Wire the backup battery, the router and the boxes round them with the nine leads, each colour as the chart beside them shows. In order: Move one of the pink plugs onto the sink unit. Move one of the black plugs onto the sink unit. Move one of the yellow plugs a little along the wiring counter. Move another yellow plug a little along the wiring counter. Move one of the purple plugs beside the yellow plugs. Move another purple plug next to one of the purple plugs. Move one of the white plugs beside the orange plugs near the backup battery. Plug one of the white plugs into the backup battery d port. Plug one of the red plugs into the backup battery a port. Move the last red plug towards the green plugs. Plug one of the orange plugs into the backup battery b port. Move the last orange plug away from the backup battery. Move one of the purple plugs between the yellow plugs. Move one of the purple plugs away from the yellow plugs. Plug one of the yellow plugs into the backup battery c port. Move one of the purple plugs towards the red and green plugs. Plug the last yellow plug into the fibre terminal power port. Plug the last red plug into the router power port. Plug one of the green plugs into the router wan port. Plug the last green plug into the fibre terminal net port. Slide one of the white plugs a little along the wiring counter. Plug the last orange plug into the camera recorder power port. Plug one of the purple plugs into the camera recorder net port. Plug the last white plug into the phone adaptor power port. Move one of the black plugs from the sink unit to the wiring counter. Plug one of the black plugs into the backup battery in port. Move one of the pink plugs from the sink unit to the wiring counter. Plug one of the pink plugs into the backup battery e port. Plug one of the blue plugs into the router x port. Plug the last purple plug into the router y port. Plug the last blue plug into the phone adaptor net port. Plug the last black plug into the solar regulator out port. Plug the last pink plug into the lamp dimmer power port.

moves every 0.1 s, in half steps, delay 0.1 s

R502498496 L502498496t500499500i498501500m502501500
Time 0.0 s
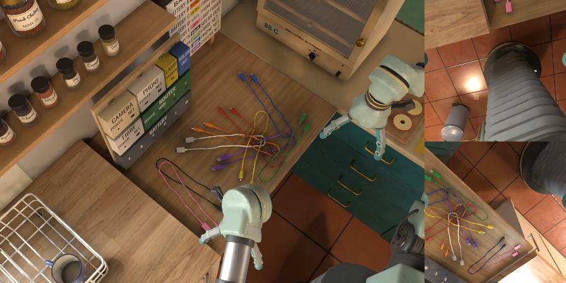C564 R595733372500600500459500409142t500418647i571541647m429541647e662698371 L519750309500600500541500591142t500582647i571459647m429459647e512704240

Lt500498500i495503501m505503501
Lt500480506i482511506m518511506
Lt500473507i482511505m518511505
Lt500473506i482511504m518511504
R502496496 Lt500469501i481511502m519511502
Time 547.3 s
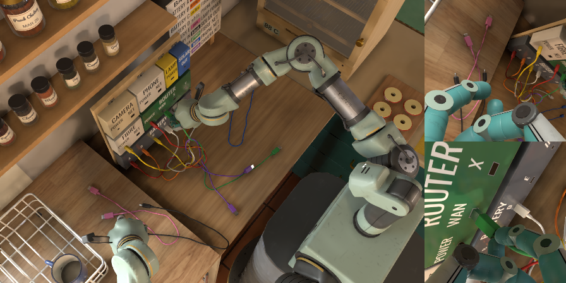C564 R474792416447578534556562445014t500528599i506506645m493506645e565715419 L449760320472576558467435569020t500472601i512493646m489493646e481732219

hold
Lt500501498
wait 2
R501496502
R500494500
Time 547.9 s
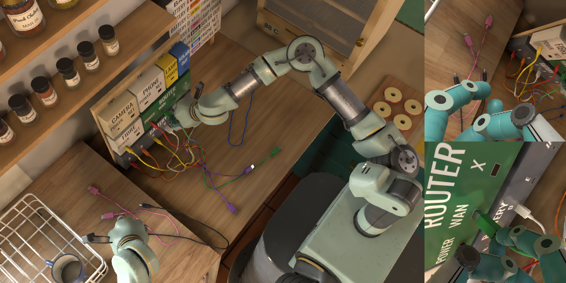C564 R474792416447578534556562445015t500528599i506506645m493506645e565715419 L449760320472576558467435569020t500473600i512493646m489493646e481732219

R500492503 Lt500500501
R501492504
R501494507 Lt500499502
R502498509 Lt500499502
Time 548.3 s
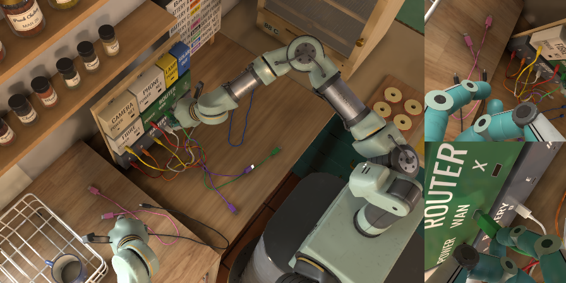C564 R474791417447578534556562445015t500528599i506507645m493507645e565715419 L449760320472576558467435569020t500472601i512493646m489493646e481732219

R500500506
R500502503 Lt500500498
R498498504
Ri486497492 Lt500501498
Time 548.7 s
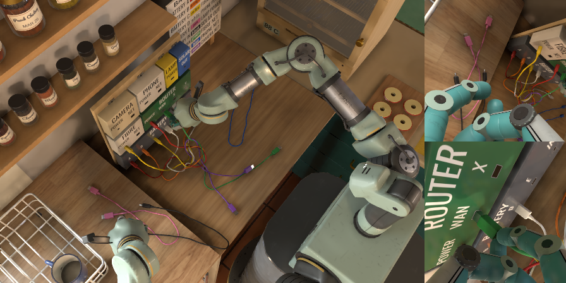C564 R474792417447578534556562445016t500528599i506507645m493507645e565715419 L449759320472576558467435569021t500472600i512493646m489493646e481732220

hold
R500494503
Rt500500501 Lt500500501
Rm514496491
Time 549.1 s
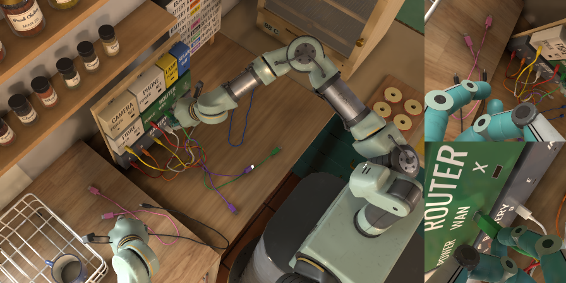C564 R473792417447578534556562445016t500528599i507508645m494508645e565715419 L449760320472576558467435569020t500472600i512493646m489493646e481732220

Lt500499502
hold
R500496503
R497494503 Lt500500498
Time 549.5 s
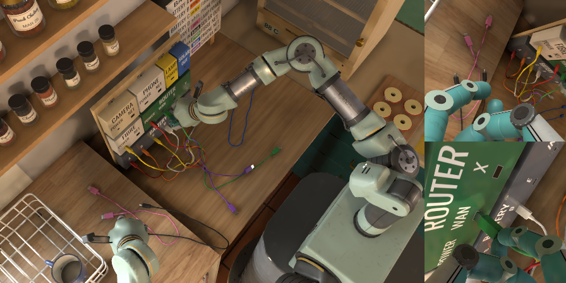C564 R473791417447578534556562445017t500528600i506508645m494509645e565715419 L449760320472576558467435569021t500472602i512493646m489493646e481732220

R492492506
R488490510 Lt500501498
R484488516
R481488518
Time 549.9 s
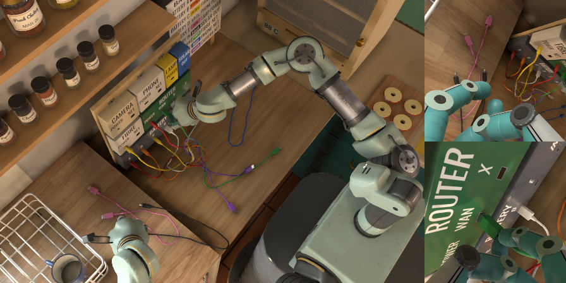C564 R472791418448578534556562445019t500528600i506510645m493510645e564716419 L449759320472576558467435569020t500472600i512493646m489493646e481732220

R478488521 Lt500500501
R475490523
R475492523t500500501 Lt500499502
R478492521i489493494 Lt500499502
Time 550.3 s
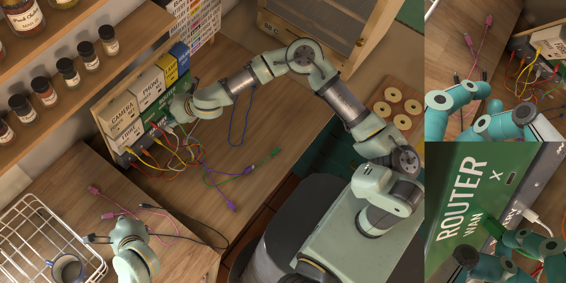C564 R470789419448579534556561444025t500528600i507516646m494516646e563716418 L449759320472576558467435569020t500472601i512493646m489493646e480731220

R478496521t500500502
Lt500501498
R489500515t500500499
R498504507t500500497m508491495
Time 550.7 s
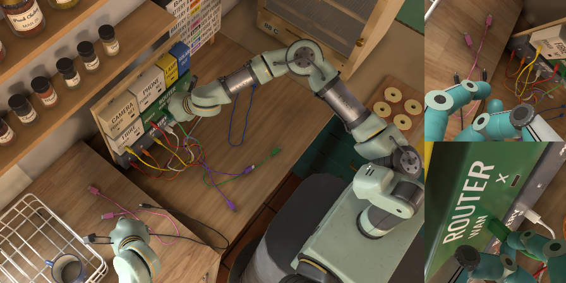C564 R470789420449579534557561444030t500528602i507519646m494519646e563717418 L449759320472576558467435569020t500472600i512493646m489493646e480731220

R504508499
R514510491
R515508490t500500501 Lt500500501
Ri489493494m509495495
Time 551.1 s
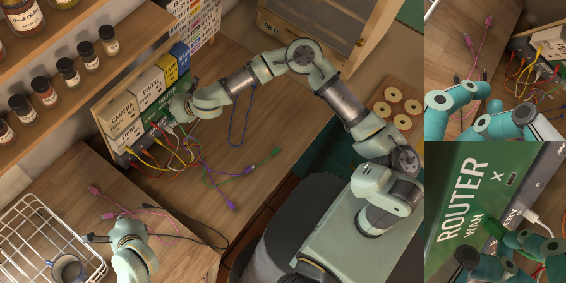C564 R471790419448578534556562445022t500528599i506513645m493513645e564716419 L448760320472576558467435569020t500473600i512493646m489493646e480731220

R508502494t500500502i490497495 Lt500499502
Rt500500502 Lt500499502
Rm509498495
Ri491499496m509497495 Lt500500498
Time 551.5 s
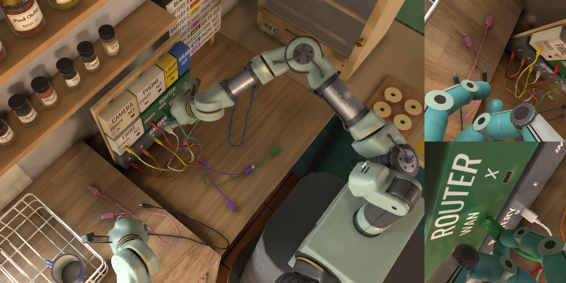C564 R471791419447577535555563445020t500528602i506511645m493511645e564716419 L448760320472576558467435569021t500472602i512493646m489493646e481732219

Rt500500498i502501500m498501500
Ri504503500m497503500 Lt500501498
Ri505505500m495505500
Ri505506500
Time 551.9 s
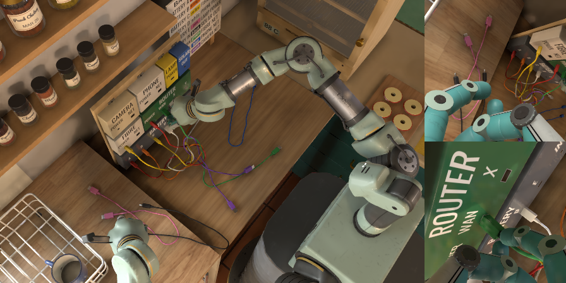C564 R471791418447578535556562445023t500528600i509512645m491513645e564716419 L449760320472576558467435569020t500472600i512493646m489493646e481732219

Ri502505500m499501500 Lt500500501
Rt500500501i500498501m501497501
Ri499494501m501494501 Lt500499502
Rt500500502i500492501m500494501 Lt500499502
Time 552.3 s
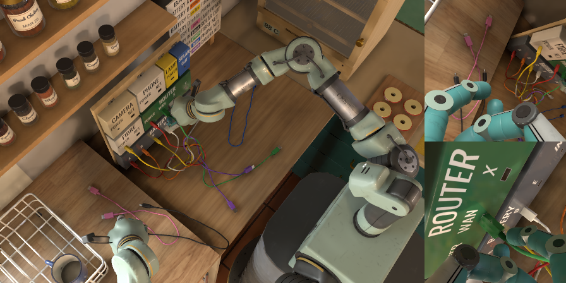C564 R471791418447578534556562445025t500528600i511513646m489512646e564716419 L449760320472576558467435569020t500472601i512493646m489493646e481732219

Rt500500502m499495501
Lt500500498
Ri500498501 Lt500501497
Ri500499500 Lt500501498
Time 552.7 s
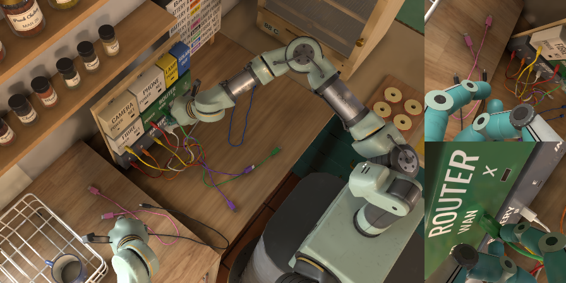C564 R471791418447578535556562445021t500528602i512508646m488507647e564716419 L449760320472576558467435569021t500472600i512493646m489493646e481732219

Rt500500499i500499500
Rt500500498
Lt500500501
R507492499
R510484497t500500501 Lt500499502
R519472492500502500500t500500502
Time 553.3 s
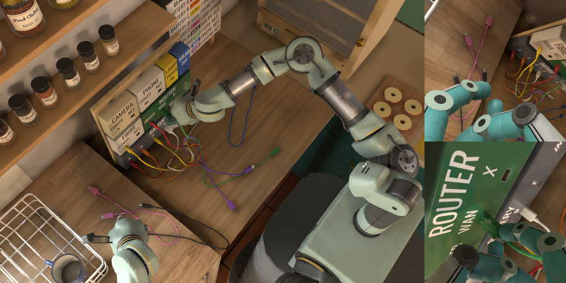C564 R472790418447578534556562445021t500528601i511507646m488507647e564716419 L449760320472576558467435569020t500472601i512493646m489493646e481732219

R528458487500504500500e513466494
R544452481500510500500e518452490 Lt500501498
R560456478500520500500t500500498
R574470477502530499500t500500497
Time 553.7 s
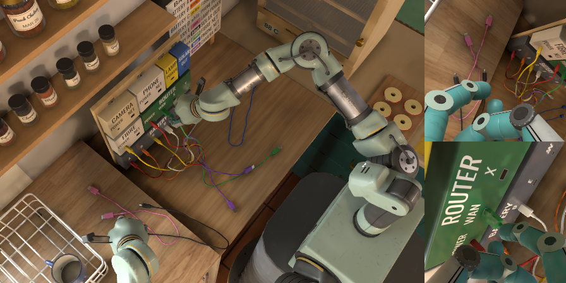C564 R477784416449578537553562443021t500528602i511507646m488507647e568709418 L449760320472576558467435569020t500472600i512493646m489493646e481732219

R584484476502540499500
R592498475503546497500
R594506476503550497500
R596512474503552497500t500500501 Lt500499501
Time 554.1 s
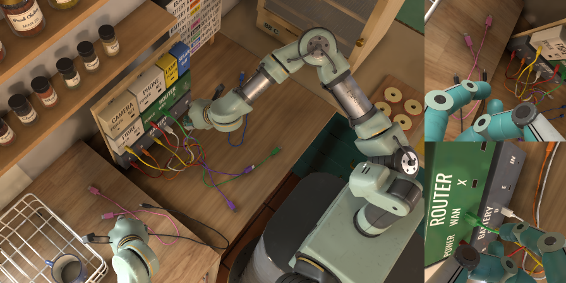C564 R491783412459577548539563433021t500528599i511507646m488507647e568702415 L449760320472576558467435569020t500473600i512493646m489493646e481732219

R594516476503552497500t500500502 Lt500499502
R594520476503552497500t500500502e476488465 Lt500499502
R592524475502552496500t500500502e475494467
R592526475502552496500 Lt500501498
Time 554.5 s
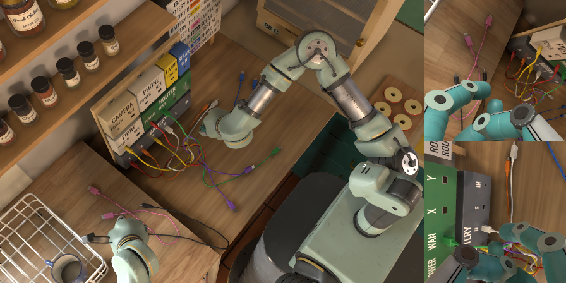C564 R506786408475577559519564425021t500528602i511507646m488507647e566699409 L449760320472576558467435569021t500472602i512493646m489493646e481732219

R590528477500552497500t500500498
R590530477500552497500
R589534478500550497500
R589538478502550496500
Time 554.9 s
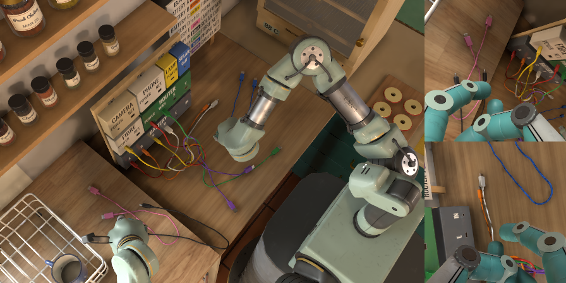C564 R521791405494577564498564423021t500528600i511507646m488507647e562701407 L449760320472576558467435569020t500473600i512493646m489493646e481732220

R586542478500550494500 Lt500500501
R584544479499552496500t500500501 Lt500499501
R581546479499552496500 Lt500499502
R580550483500552497500t500500502 Lt500499502
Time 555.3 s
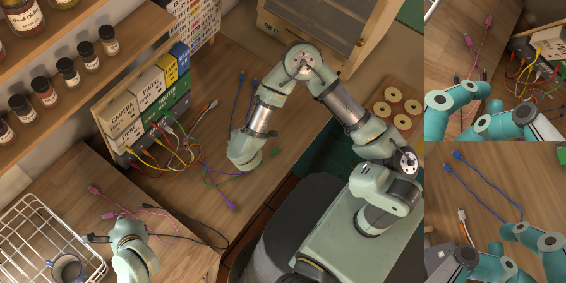C564 R534798401514577563478564426021t500528600i511507646m488507647e559707408 L449760320472576558467435569021t500472601i512493646m489493646e481732220

R577556483500552497500t500500502
R572562486500552497500 Lt500501498
R568568487497550497500t500500498e495590541
R558570491497550497500e502598546
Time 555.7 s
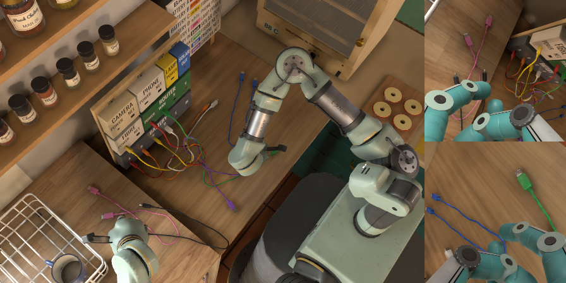C564 R546808399532576556459564435021t500528602i511507646m488507647e557718412 L449760320472576558467435569020t500472600i512493646m489493646e481732220

R550572494497546497500e509608548
R537564498499540498500e515604545
R526552499499530498500e514586535 Lt500500501
R516532500500520500500t500500501e512558524 Lt500499501
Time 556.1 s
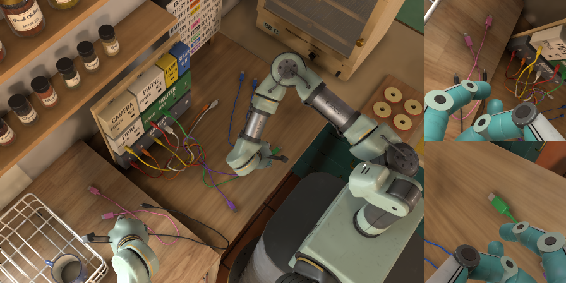C564 R553819398545576546446564446021t500528600i511507646m488507647e558734420 L449760320472576558467435569020t500473600i512493646m489493646e481732220

R508516501t500500502 Lt500499502
R504506499500504500500 Lt500499502
Rt500500502
Lt500501498
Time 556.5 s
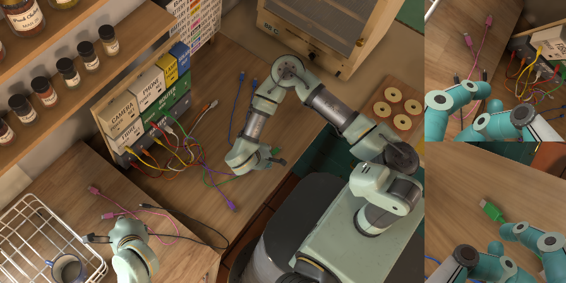C564 R554821398547576544444565448021t500528602i511507646m488507647e559738421 L449760320472576558467435569021t500472602i512493646m489493646e481732219

Rt500500498
R504500502t500499497
R511506507
R517516511500502500500e514520517
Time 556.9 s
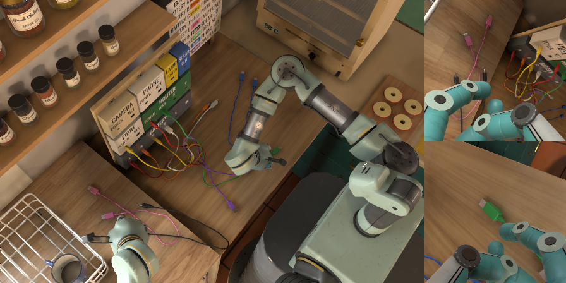C564 R554821398547576544444565448020t500528600i511507646m488507647e559738421 L449760320472576558467435569020t500473600i512493646m489493646e481731219

R525528518e523542525 Lt500500501
R528538521498504501500t500500501e526548528 Lt500499501
R524542519t500501502 Lt500499502
R518536516 Lt500499502
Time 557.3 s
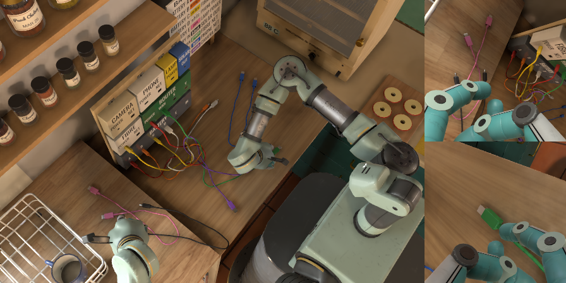C564 R558827401548577543443564449020t500528600i511507646m488507647e563745425 L449760320472576558467435569021t500472601i512493646m489493646e481731219

R513526510t500501502
R512516508 Lt500500498
Rt500500499 Lt500501497
Rt500499498 Lt500501498
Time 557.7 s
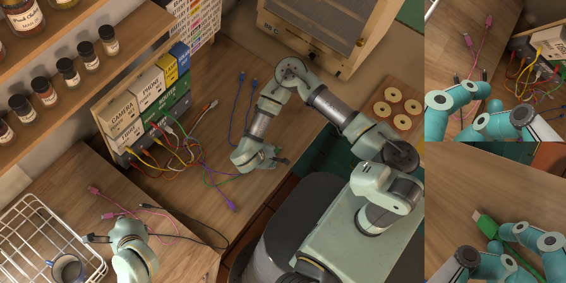C564 R559830402548577543443564449020t500528602i511506646m489506646e564747426 L449760320472576558467435569021t500472600i512493646m489493646e481731219

Ri501501501m498501501
Ri502502502m497502502
Ri503503502m496503502 Lt500500501
Ri503504503m496504503
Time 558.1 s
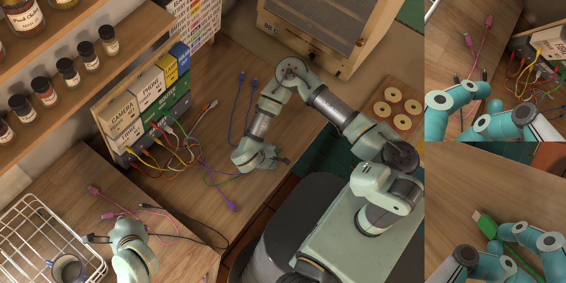C564 R559830402548577543443564449019t500527600i511506646m489506646e565747426 L449760320472576558467435569020t500472600i512493646m489493646e481731219

Rt500501501i504505503m495505503 Lt500499502
Rt500501502i487494494m513494494
Ri487494493m514494493
Rm513494493 Lt500500498
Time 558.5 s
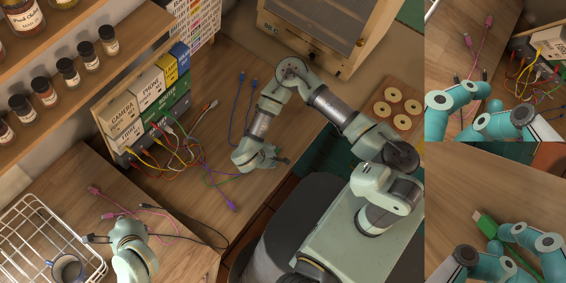C564 R559831402548577543443564449015t500528602i508504646m491504645e565747426 L449760320472576558467435569021t500472602i512493646m489493646e481731219

Rt500499498i491498495m510498495
Rm509500496 Lt500501498
Ri491500496
hold
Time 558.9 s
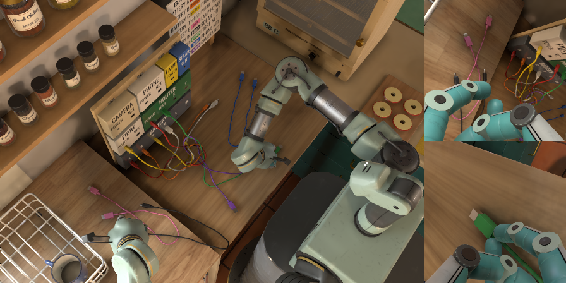C564 R559831402548577543443564449014t500527600i508503645m492503645e565747426 L449760320472576558467435569020t500472600i512493646m489493646e481731219

Lt500500501
hold
Lt500499502
Lt500499502
hold
Lt500501498
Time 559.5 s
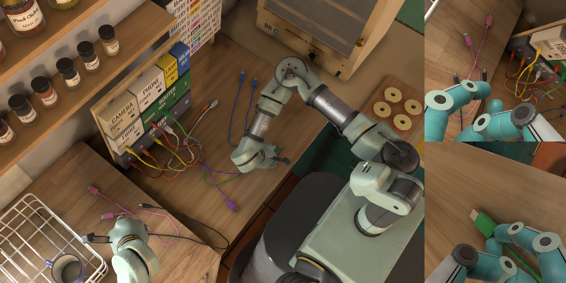C564 R559831403548577543443564449014t500527600i508503645m492503645e565747426 L449760320472576558467435569021t500471602i512493646m489493646e481731219

hold
Le498508504
R506492500
R507482502
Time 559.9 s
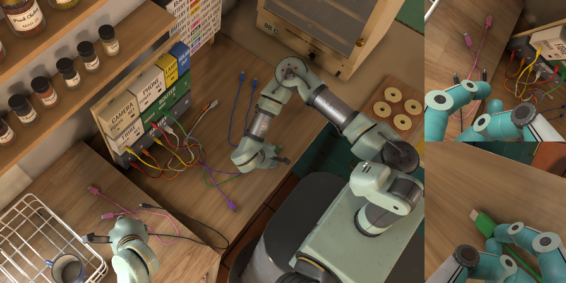C564 R559831402548577543443564449014t500527600i508503645m492503645e565748426 L449760320472576558467435569020t500473600i512493646m489493646e481732219

R511462509502498499500 Lt500500501
R514446517503496497500
R519430526505494496500 Lt500499502
R523420533506490495500 Lt500499502
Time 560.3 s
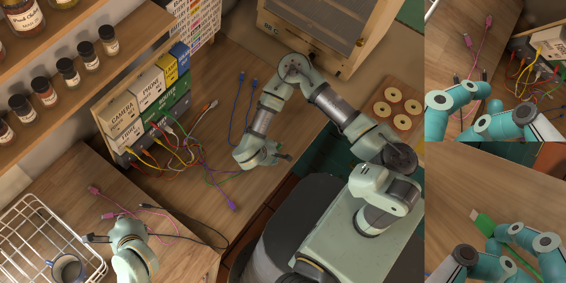C564 R561824405548576544444565449014t500527600i508503645m492503645e567742428 L449759320472576558467435569020t500472601i512493646m489493646e481732220

R518412540506484495500
R510408543506480495500 Lt500500498
R498404544505476496500
R485406541505474496500 Lt500501498
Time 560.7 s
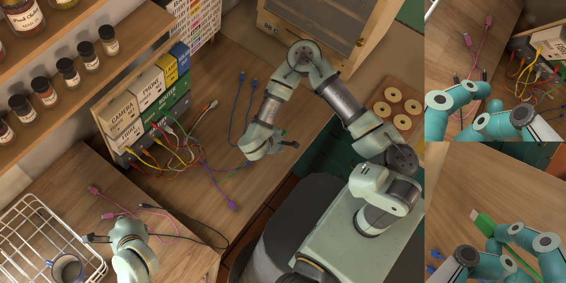C564 R562809411545573551451568445014t500527600i508503645m492503645e571728429 L449760320472576558467435569021t500472600i512493646m489493646e481732220

R475410539503472497500
R471420534503474497500
R475436526502480499500 Lt500500501
R481454518502486499500
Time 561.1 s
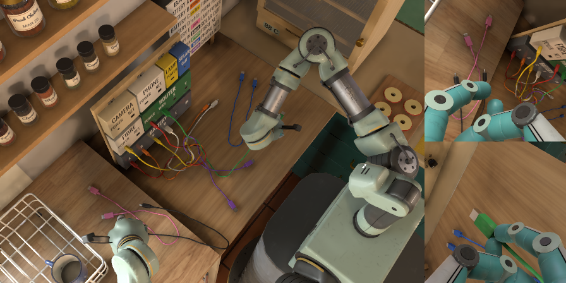C564 R558796417538572558460569440014t500527600i508503645m492503645e575714426 L449760320472576558467435569020t500472600i512493646m489493646e481732220

R491474511 Lt500499502
hold
hold
Lt500500498
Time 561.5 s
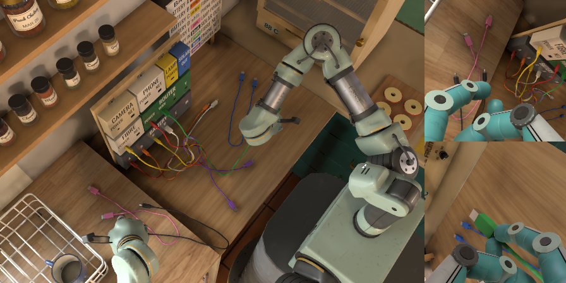C564 R556793419536572560463570439014t500527600i508503645m492503645e575711425 L449760320472576558467435569021t500472602i512493646m489493646e481732220

hold
Lt500501498
R499494498500496500500
R489490493498492501500
R474480485498482501500 Lt500500501
R457472476498472501500
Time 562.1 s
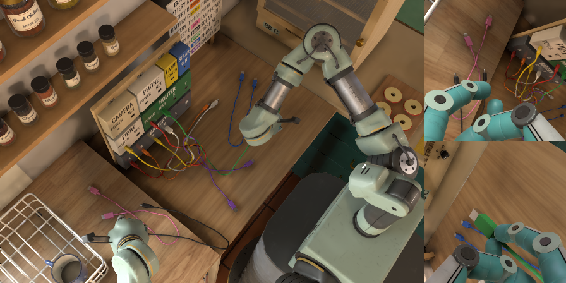C564 R555793418535572560464570438014t500527600i508503645m492503645e575710424 L449760320472576558467435569020t500472600i512493646m489493646e481732220

R439462468498462501500 Lt500499502
R427458462498454501500 Lt500499502
R421456459498452501500
R420456460498450501500 Lt500501498
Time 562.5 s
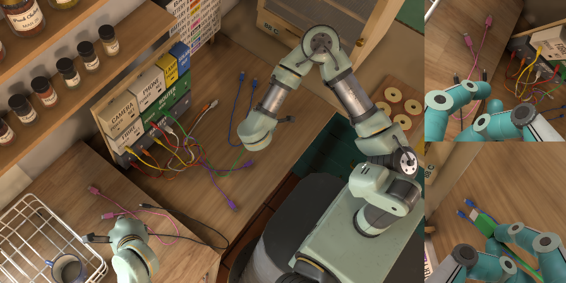C564 R545787413522572565477569431014t500527600i508503645m492503645e571704417 L449760320472576558467435569021t500471602i512493646m489493646e481732220

R417460460498450501500
R415462461497448503500
R414468460496448501500
R411472460496450501500
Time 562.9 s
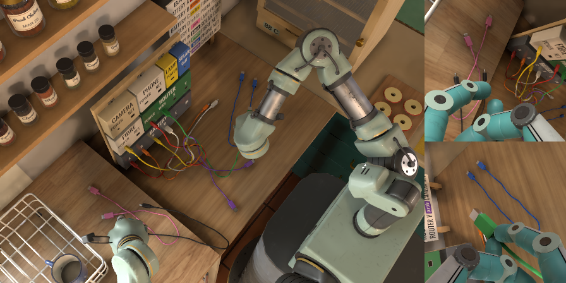C564 R530781407503573568497568427014t500527600i508503645m492503645e568700411 L449760320472576558467435569020t500473600i512493646m489493646e481732220

R410476458497450500500 Lt500500501
R407480458496450501500
R406486459496448501500 Lt500499502
R404492460494450500500 Lt500499502
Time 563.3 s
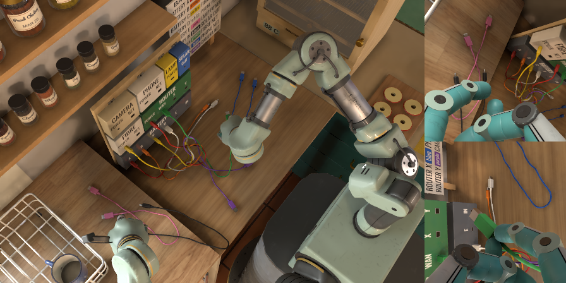C564 R515778400484575564517566427014t500527600i508503645m492503645e565699407 L449760320472576558467435569020t500472600i512493646m489493646e481732220

R403500462496450498500
R397506461496452498500 Lt500500498
R391512464496452498500
R383520463494456500500 Lt500501498
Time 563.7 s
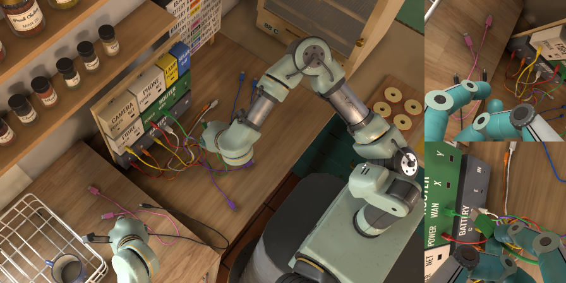C564 R498778394469577556537564433014t500527600i508503645m492503645e560703405 L449760320472576558467435569021t500472601i512493646m489493646e481732220

R379528471494458500500
R377534481494462500500
R383538494496466501500 Lt500500501
R396538507496472501500
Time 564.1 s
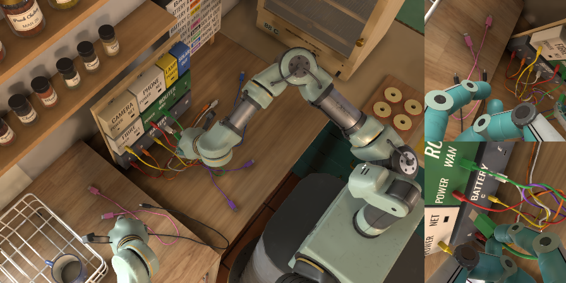C564 R478783389459579546553562441014t500527600i508503645m492503645e553713403 L449760320472576558467435569020t500472600i512493646m489493646e481732220

R414536515496478501500 Lt500499502
R433530520494486502500
R451522520495490504500
R469514516 Lt500500498
